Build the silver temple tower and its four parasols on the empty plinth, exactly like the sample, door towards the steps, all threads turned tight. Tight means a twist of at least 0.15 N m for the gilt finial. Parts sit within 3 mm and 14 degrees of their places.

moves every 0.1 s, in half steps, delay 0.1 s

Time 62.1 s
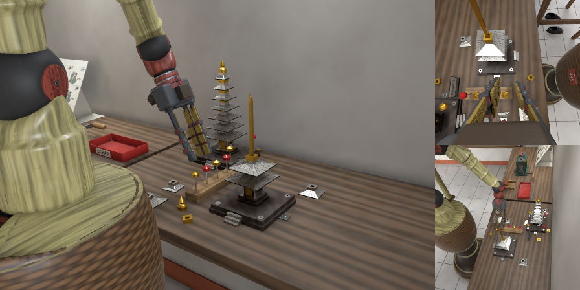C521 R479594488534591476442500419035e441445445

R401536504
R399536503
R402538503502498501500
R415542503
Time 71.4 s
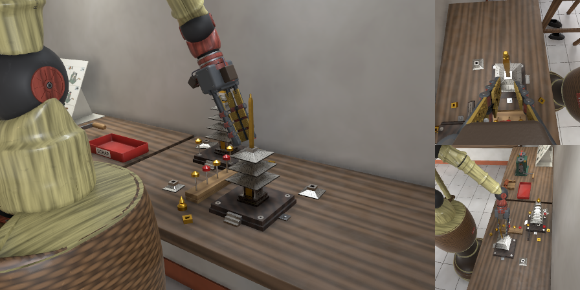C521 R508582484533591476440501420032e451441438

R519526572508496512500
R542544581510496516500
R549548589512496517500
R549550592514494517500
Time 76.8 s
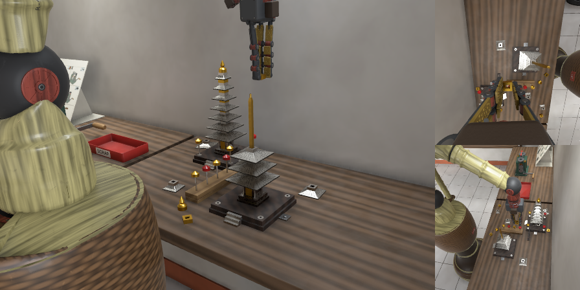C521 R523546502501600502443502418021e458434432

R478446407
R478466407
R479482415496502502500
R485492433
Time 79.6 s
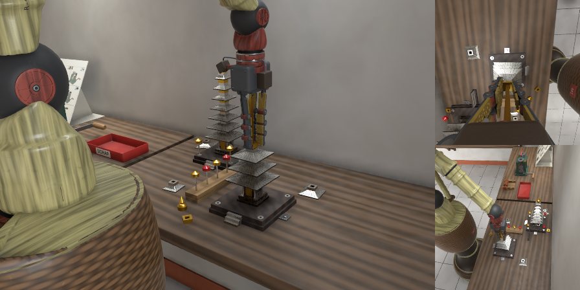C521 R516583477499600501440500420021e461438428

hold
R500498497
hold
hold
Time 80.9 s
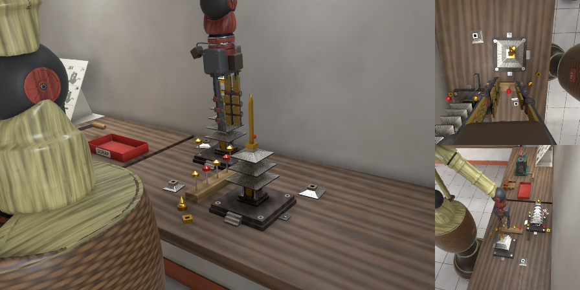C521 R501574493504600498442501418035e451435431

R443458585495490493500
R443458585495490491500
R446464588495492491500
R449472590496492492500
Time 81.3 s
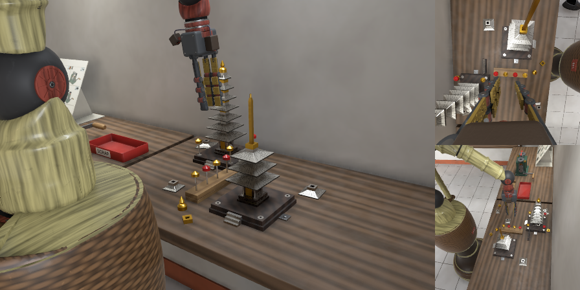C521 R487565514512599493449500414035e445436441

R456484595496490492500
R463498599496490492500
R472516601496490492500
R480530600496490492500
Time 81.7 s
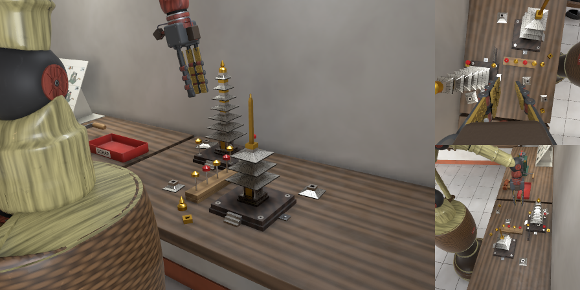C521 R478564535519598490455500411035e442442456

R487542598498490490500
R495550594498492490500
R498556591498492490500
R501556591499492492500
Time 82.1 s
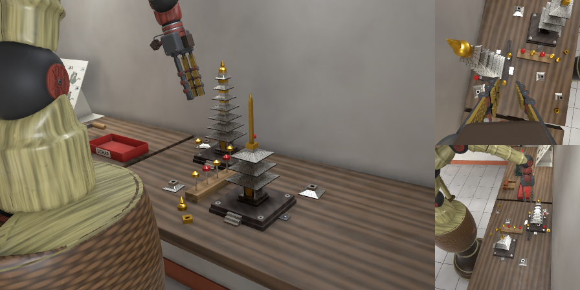C521 R476572553525596488460499408035e441453471

R501556591500490490500
R501556591500490490500
R499556590500490490500
R500560588499492492500
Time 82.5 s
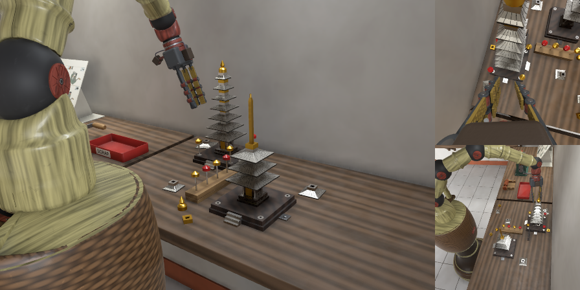C521 R475584573532594487465499406035e440471488

R506568575499492492500
R511578556501494493500
R516582531
R518578510504496498500
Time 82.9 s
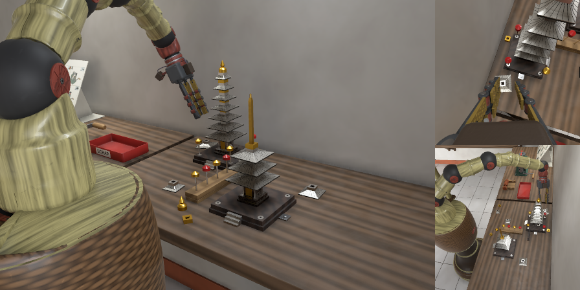C521 R476599590538592487469499405035e439494501

R515560497
R512538495
R507518495
hold
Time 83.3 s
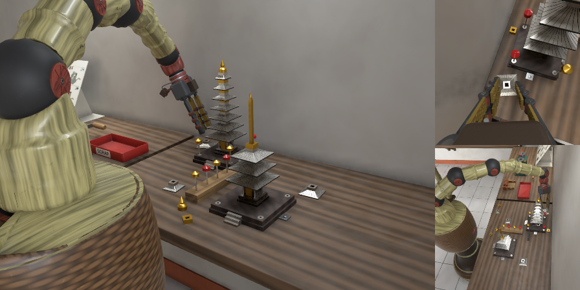C521 R478613591539591488471500404035e440503504

hold
hold
hold
hold
R502496494
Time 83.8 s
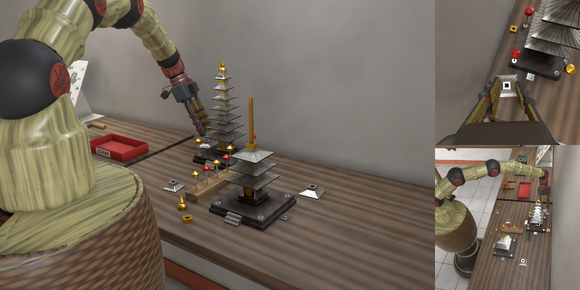C521 R479614591539591489471501404035e441504504

hold
R501494496
hold
hold
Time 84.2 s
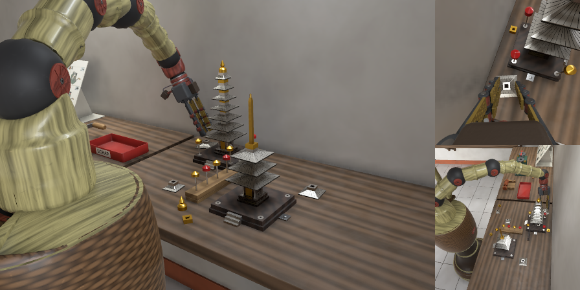C521 R479614591539591489471501404035e441503504

R501512498498500499500
R503528503
R502536501
R503526500500500500465
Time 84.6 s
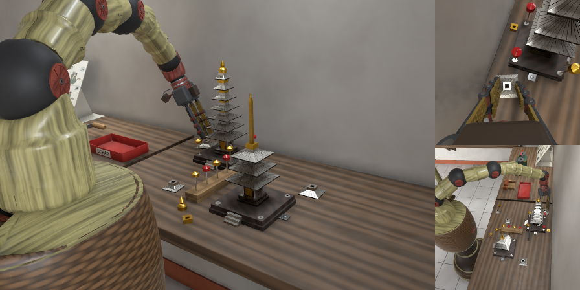C521 R479618592539591488471500404035e441507505

R501512496
R501502496
hold
hold
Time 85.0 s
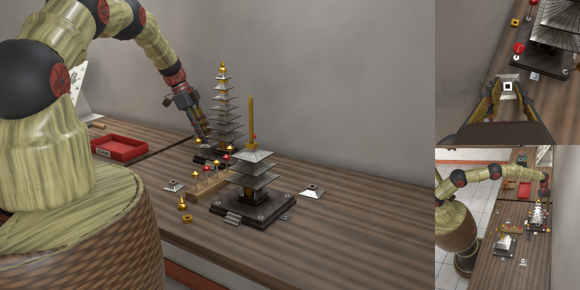C521 R479621592539591488471500404029e441511505

hold
hold
hold
hold
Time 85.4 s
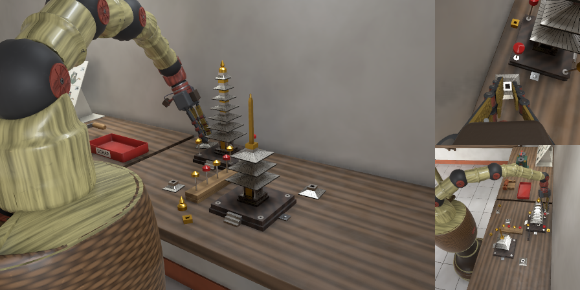C521 R479621592539591488471500404019e441511505

R499476494
R501450493
R503414487
R506394477500502500500
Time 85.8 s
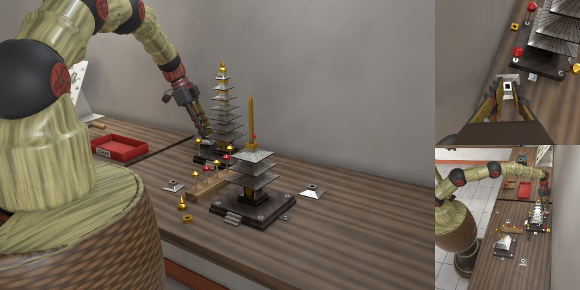C521 R479613591539591488471500404019e441503504

R508384468500504500500
R511382465
R511382465499504502500
R510384462497504500500
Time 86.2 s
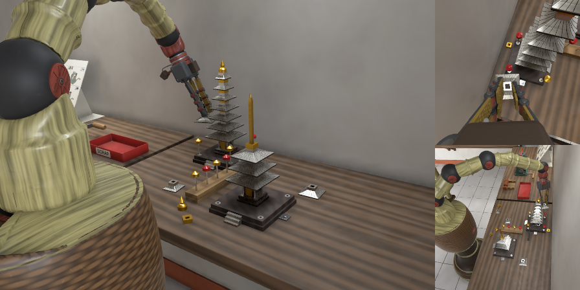C521 R481589585539591488470501405019e441483496

R510386462497504500500
R510384462497504500500
R512382463497506500500
R510382462
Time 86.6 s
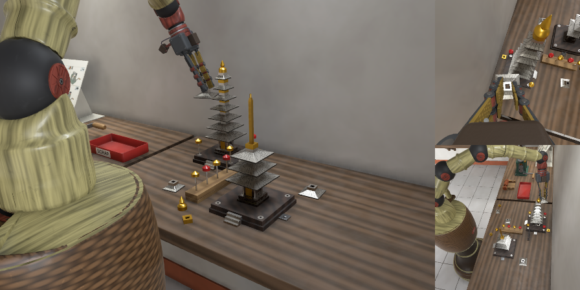C521 R483566578539591487467500406019e442468487

R510384462500504500500
R510384462500504500500
R512384460
R513386456497504500500
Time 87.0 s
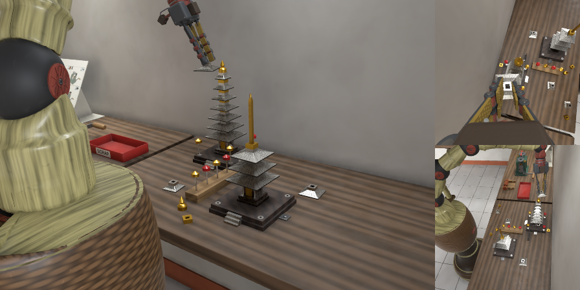C521 R486543571538591486465501406019e442455478

R518396443497506500500
R523410428498508499500
R528434409500510500500
R532458394500510500500
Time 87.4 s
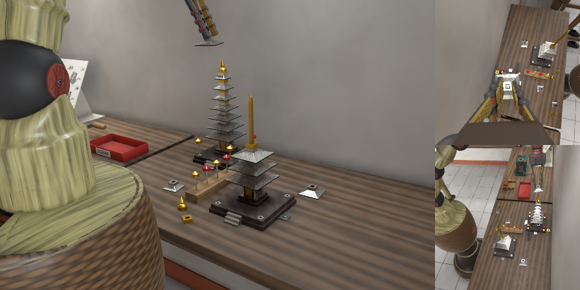C521 R489526560538591485461501408019e442447469

R536486387497510500500
R536504387497512500500
R534516389497512500500
R534518389498512499500
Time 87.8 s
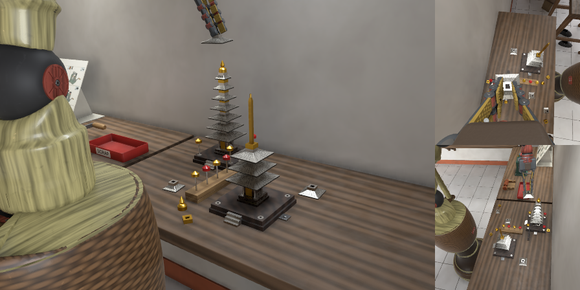C521 R497525534536591481454500411019e443435449

R534518386498510499500
R534516386499510502500
R534514386499510502500
R534514389498510499500
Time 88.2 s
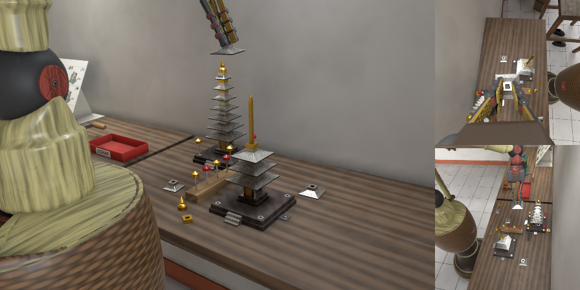C521 R505529511535591479448500415019e442430434

R534514389498510499500
R534510389498510499500
R533506393500508500500
R530504403500506500500
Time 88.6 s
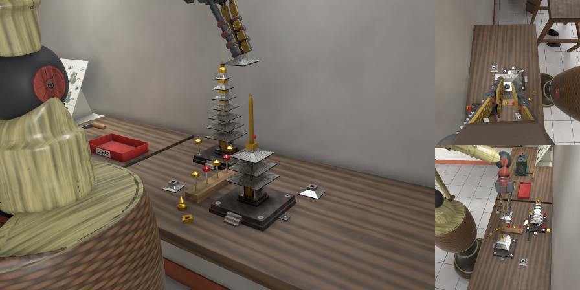C521 R511532491534591476443500418019e441427424

R521500427498504499500
R514500452497504500500
R506498477
hold
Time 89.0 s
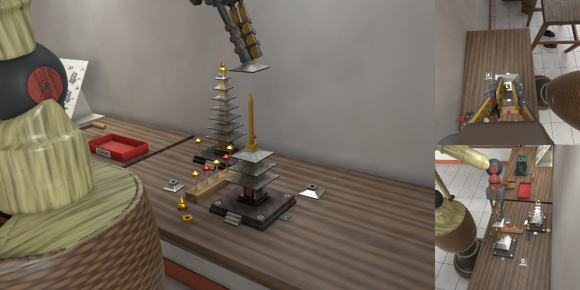C521 R515533478533591475440500420019e439426416

hold
hold
hold
hold
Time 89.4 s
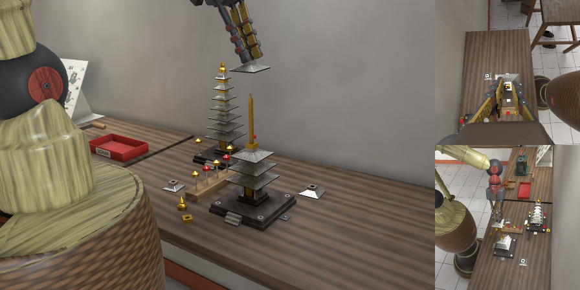C521 R515533478533591475440499420019e439426416

R501516498
R501536498
R501554498
R501556498501498498500
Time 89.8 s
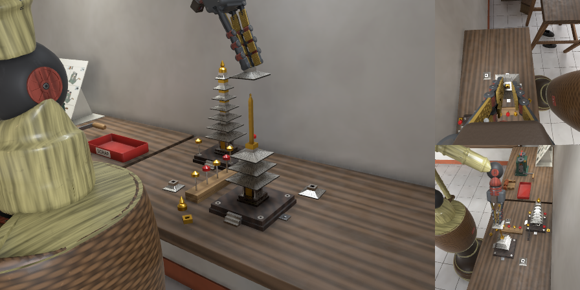C521 R515538478533591474440499420019e440426417

R500550497
R498538496
R498528496
R498528496
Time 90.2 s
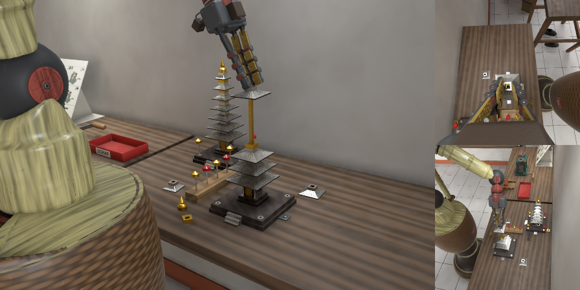C521 R515548478534591475441500420019e442429421

R501534498
R501544498
R501564498
R501580496
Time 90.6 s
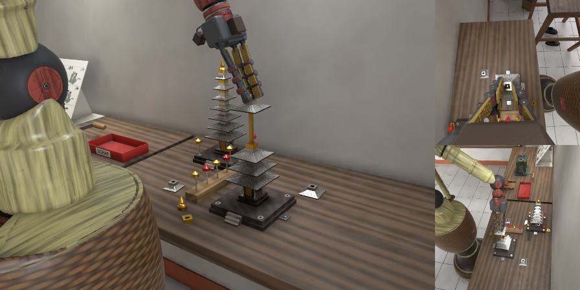C521 R515557478533591475441500420019e445431424

R500582497
R500572497
R500552497
R500532497502500501513
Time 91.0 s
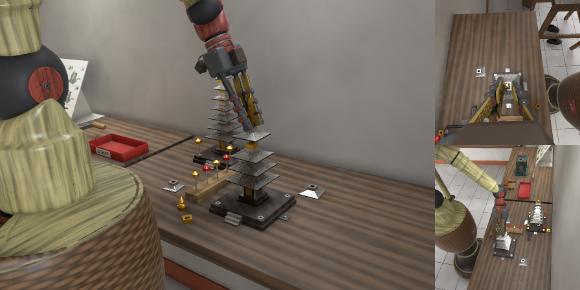C521 R515574478533591475440499420019e450436432

R500514497
hold
hold
hold
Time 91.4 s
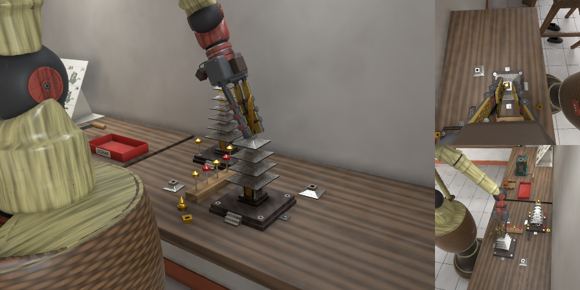C521 R515577478533591475440499420024e452438434

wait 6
R500498497
hold
hold
R485490509
R467482522501500498503
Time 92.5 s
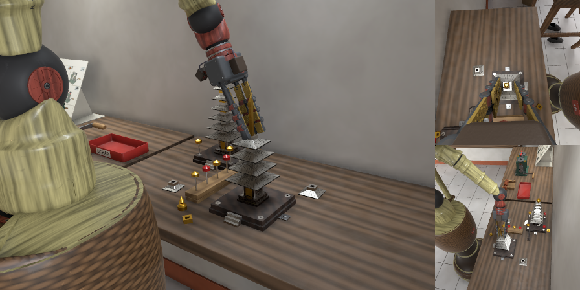C521 R515577478533591475440499420032e452438434

R447474534501498498503
R431478540500498500503
R417498538500494500503
R408524530499490502500
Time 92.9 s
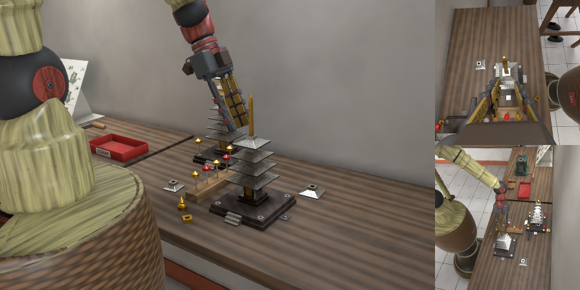C521 R503573486534591476442500419035e445437435

R402538525500488503500
R402540525502488501500
R400540524502486501500
R400540524500486503500
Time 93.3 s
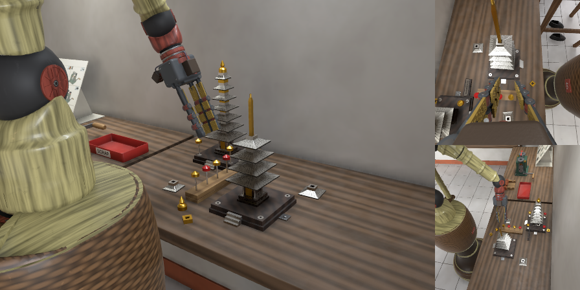C521 R485580491536590478448500415035e440439439

R399542526502488504500
R400542527502488504500
R400542524500488503500
R399540526502486501500
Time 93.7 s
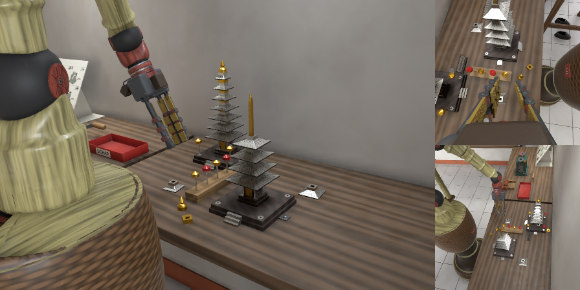C521 R464589497538591481456500410035e432443445

R399540526503486503500
R399540526502488504500
R399540526502488504500
R400540527500488503500
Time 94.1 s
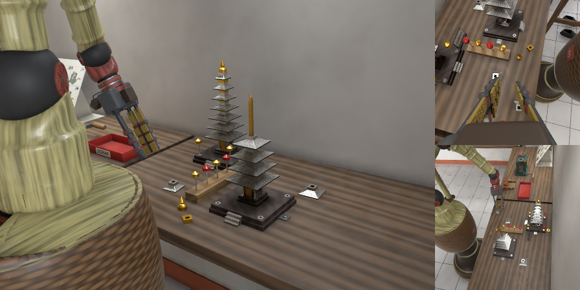C521 R443597502540591485465500406035e422448452

R399540526500486503500
R402542525500486503500
R411544523503488503500
R426546517502492504500
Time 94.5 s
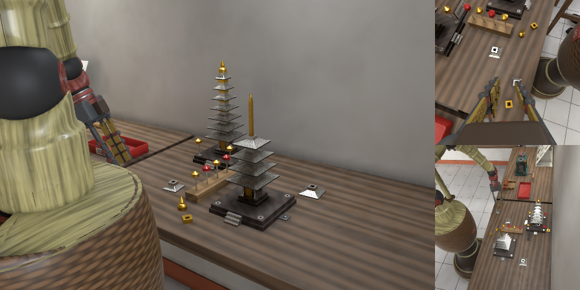C521 R422606508541591489474500403035e410456460

R454542509502494504500
R482534503
R498520499
hold
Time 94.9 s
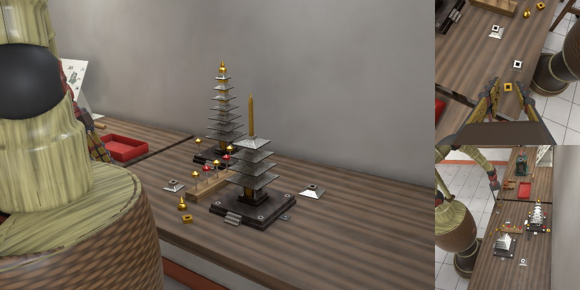C521 R412616511541591491479500402035e403463465

hold
hold
R500510497
R500524497500498500500
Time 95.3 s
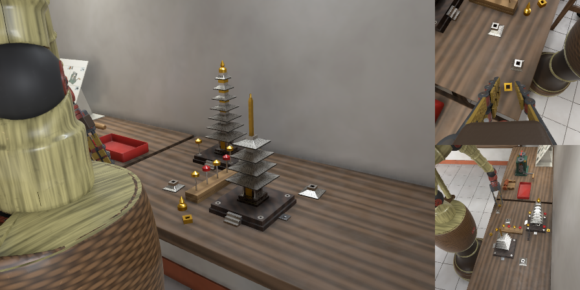C521 R412616511540591492479500402035e403464465

R500532497
R500528497500498500465
R500516497
hold
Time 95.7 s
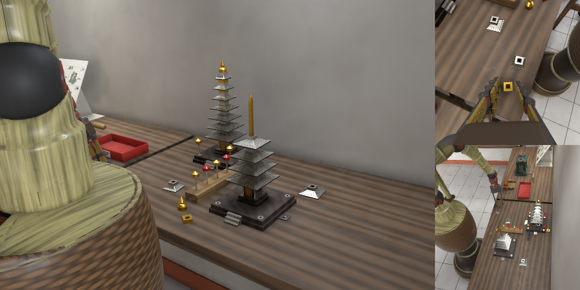C521 R412622511540591492479500402035e402468468

R500500497
hold
hold
hold
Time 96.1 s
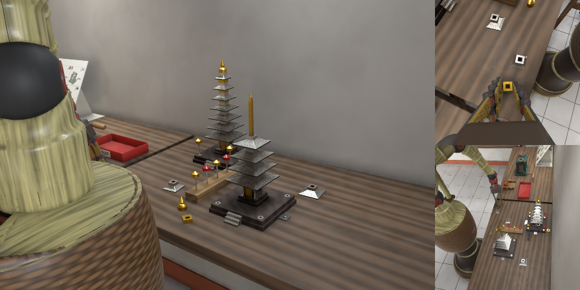C521 R411623511540591492480501402022e402468468

hold
hold
R502476494
R506452492
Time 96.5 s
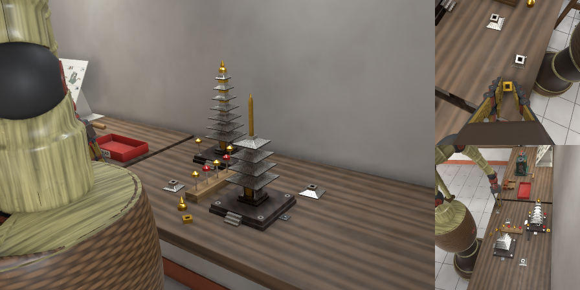C521 R411623511540591492480500402021e402468467

R527428489500504500500
R553416479500508500500
R573414474500510500500
R582418472498512499500
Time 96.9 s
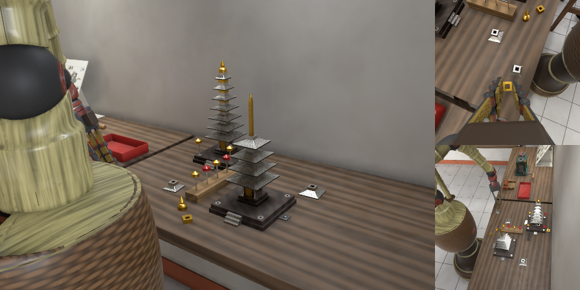C521 R417611509539591491478501403021e408459461

R585422472498512499500
R585424472498512499500
R585422469500512497500
R585422469500512497500
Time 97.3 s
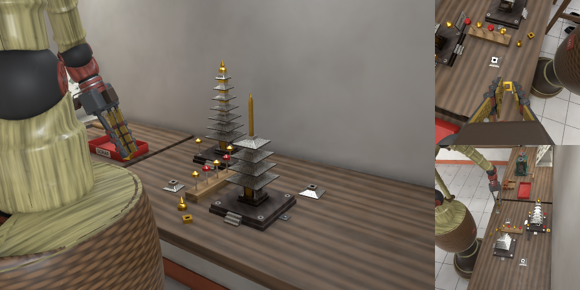C521 R434595504538592488470500405021e419447450

R587422470498512496500
R587422470497512497500
R585422472498510499500
R587422470500510497500
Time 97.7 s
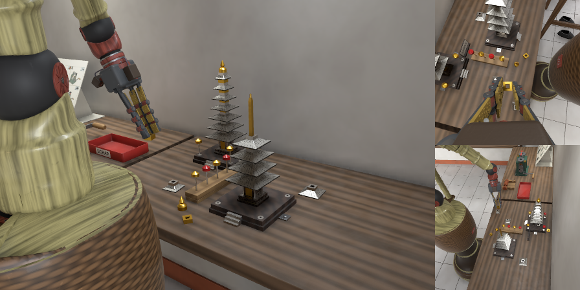C521 R452580498537592485462500408021e427438438

R588420469500512497500
R585420469500512497500
R585422469497512497500
R587424470497512497500
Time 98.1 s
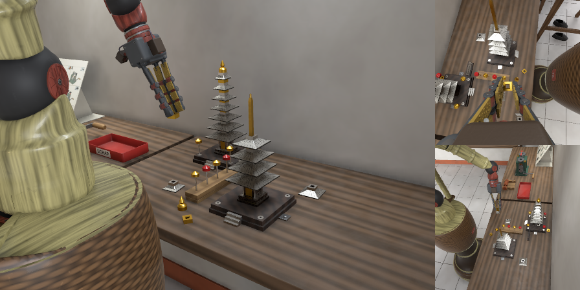C521 R469564492535592483455501411021e432432425

R591428471500512497500
R595434469500512497500
R600446466500512497500
R604458464500510497500
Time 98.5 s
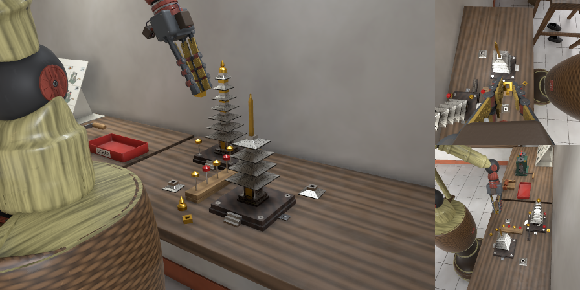C521 R488550486534592479447500415021e434428418

R602472464498508496500
R593484468497508497500
R571492476
R550496484500502497500
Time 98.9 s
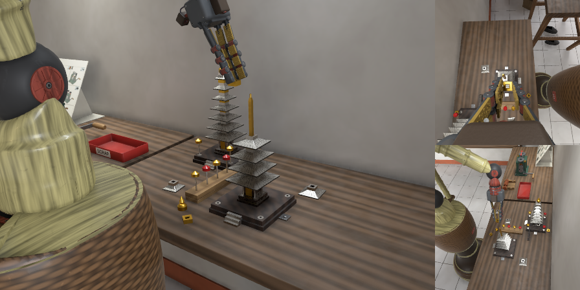C521 R510544479532592476441500419021e440428418

R523496491
hold
R500496497
hold
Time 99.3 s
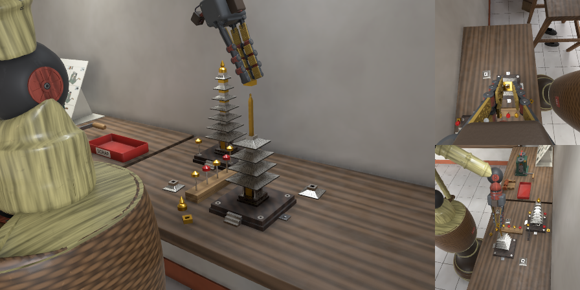C521 R515544478533591476441501420021e441428418

hold
hold
R501514498500502500500
R500530500
